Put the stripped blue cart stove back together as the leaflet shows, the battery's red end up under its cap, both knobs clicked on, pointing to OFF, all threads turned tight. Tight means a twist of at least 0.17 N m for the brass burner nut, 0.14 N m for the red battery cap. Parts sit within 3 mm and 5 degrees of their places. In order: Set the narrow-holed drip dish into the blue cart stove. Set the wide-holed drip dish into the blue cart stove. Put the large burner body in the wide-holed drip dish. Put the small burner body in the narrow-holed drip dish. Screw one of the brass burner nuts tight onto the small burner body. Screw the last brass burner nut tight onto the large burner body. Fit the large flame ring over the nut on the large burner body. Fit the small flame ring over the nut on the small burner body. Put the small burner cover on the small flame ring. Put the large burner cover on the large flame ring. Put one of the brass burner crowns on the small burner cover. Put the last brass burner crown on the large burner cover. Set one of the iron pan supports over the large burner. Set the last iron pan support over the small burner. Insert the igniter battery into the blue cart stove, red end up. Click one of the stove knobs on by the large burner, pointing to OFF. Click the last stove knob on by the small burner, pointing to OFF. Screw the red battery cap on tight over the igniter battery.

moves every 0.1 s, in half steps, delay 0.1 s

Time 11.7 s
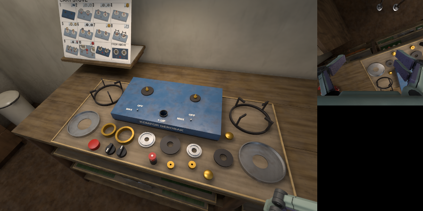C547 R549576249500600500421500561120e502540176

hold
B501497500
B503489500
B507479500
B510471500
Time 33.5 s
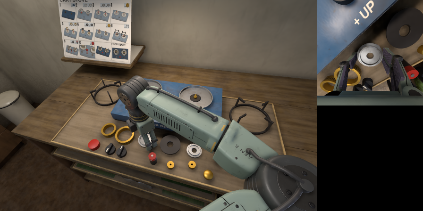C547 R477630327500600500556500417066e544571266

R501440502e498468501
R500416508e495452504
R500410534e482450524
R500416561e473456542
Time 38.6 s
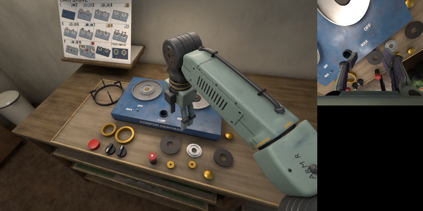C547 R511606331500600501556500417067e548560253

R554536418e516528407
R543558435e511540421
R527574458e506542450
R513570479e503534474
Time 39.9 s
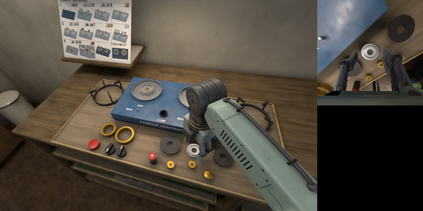C547 R522625314500600500556500417064e552573230

R500530500
R500518500
R500506500
hold
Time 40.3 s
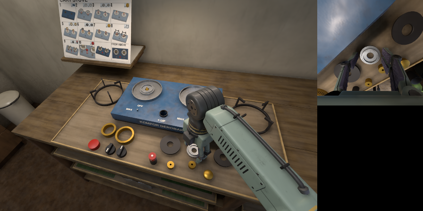C547 R522630314500600500556500417063e552576230

R500500500500500500479
hold
hold
hold
hold
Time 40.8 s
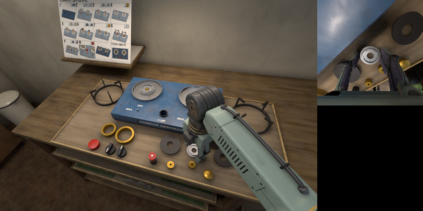C547 R522630314500600500556500417053e552576230

hold
hold
hold
R500498500
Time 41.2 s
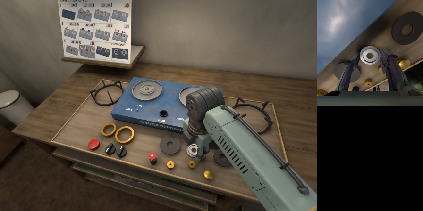C547 R522630314500600500556500417052e552576230

R500488500
R500472500
R501444504e500468506
R501422510e498452515
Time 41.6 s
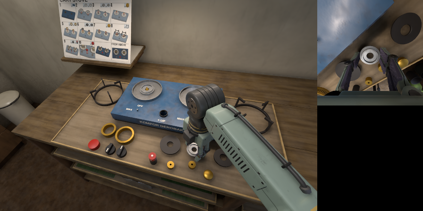C547 R522628314500600500556500417052e552575230

R504412534e497448537
R507424558e494458556
R513440584e489466581
R515462598e484474591
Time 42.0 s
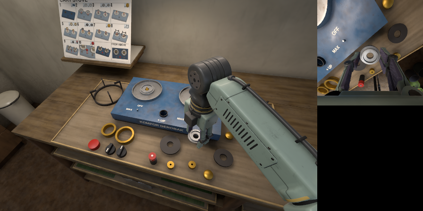C547 R522611321500600500556500417052e551565237

R516478606e479482594
R514486609e474486592
R515488610e467488592
R516490608e461488591
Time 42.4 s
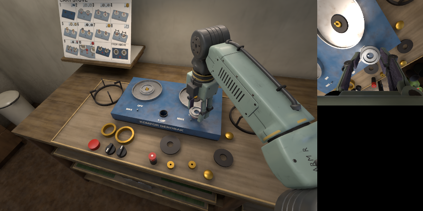C547 R525605342499600499556500417052e547561257

R517494602
R514500592
R509510564
R507516536
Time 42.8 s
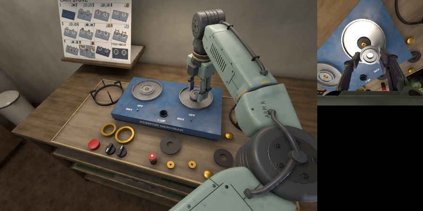C547 R528604363499600499556500417052e538560275

R506514513
hold
R500502500
hold
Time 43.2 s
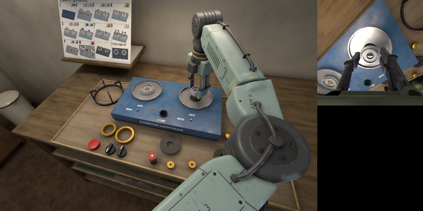C547 R529606368500600500556500417052e536561279

R500502500
R500510500
R500522500
R500530500
